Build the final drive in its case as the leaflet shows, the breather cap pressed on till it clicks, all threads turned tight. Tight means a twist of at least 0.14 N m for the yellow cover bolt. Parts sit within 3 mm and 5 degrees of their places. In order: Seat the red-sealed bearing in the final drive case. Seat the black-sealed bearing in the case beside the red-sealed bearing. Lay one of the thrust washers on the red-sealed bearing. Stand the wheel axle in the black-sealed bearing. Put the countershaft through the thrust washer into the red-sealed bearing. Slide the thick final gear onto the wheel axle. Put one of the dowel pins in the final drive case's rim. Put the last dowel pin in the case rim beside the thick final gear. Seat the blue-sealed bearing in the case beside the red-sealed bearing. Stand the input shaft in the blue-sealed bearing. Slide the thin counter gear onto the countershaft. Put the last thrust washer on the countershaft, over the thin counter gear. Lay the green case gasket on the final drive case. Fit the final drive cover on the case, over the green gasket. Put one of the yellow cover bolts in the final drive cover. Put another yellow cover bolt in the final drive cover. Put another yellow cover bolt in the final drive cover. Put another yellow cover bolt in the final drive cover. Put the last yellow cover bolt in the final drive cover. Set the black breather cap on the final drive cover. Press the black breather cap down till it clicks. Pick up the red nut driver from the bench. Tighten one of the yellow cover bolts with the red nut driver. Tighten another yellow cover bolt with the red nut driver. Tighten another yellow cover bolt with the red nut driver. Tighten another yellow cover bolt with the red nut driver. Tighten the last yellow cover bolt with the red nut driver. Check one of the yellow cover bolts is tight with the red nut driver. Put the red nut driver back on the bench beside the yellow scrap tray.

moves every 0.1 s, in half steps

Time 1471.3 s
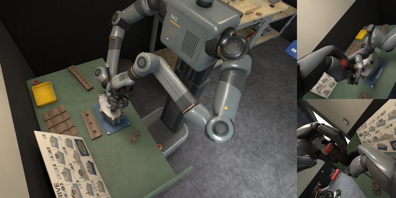C555 R494682370593499463463501407004t517537623i524557625m506557625r486557621e478655491 L487669373501600500600499503023t518473623i525433624m506433624r487460561e579637315

L502500498502612500500
L500498498502610500500r500499498
L498498498502606500500
L498498498502598500500
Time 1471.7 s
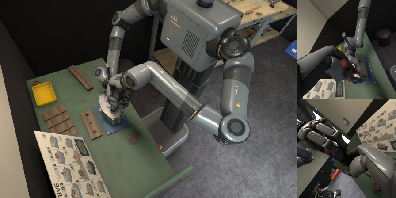C555 R494682370593499463463502407004t517537623i524557625m506557625r486557621e478655491 L488669372501600499570498429023t518473623i525433624m506433624r487459558e580625310

L500498502504580500500t500493499i500503500m500503499
L500498502504542500500t500499500i500501500m500501500r500500501
L502498502502498500500t500501500i500499500m500499500
L502498500500456500500t500501500i500499500m500499500
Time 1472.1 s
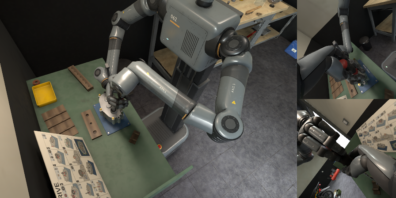C555 R493682370593498463463502407004t517537623i524557625m506557625r486557621e478655491 L487669373500600500544500410025t517474624i525432625m506432625r487459559e575624310

L502500500498426498500t500502500i500498500m500498500
L502500502500408498500t500502500i500497500m500497500e536524499
L502500502500398500500t500499500i500499500m500503500r500501508e529564514
L500502502500390502500t500499500m500505500
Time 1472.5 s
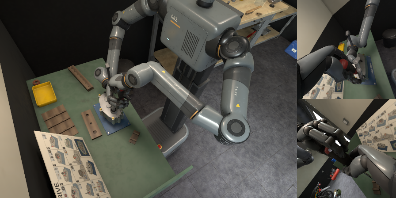C555 R494682370593499463463502407004t517537623i524557625m506557625r486557621e478655491 L488669373502600500589498455030t517476624i526429625m506430625r487459560e582630311

L498500502498384502500m500507500
L498498502498388502500t500496499i500501500m500500499
L498500502498400502500t501490498i500503499m500501498r500500498
L500500502498440502500t501485497i500506499m500503498r500500497
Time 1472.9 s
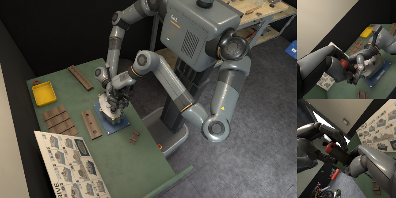C555 R494682370593499463463502407004t517537623i524557625m506557625r486557621e478655491 L487669373501600501594499534028t517475623i526429625m506432625r487460566e574642319

Lm500505498
L502498500498500500500t501490498r500500497
L502498498500510500500t501493498i500506499r500500497
L500500498500542500500m500505499
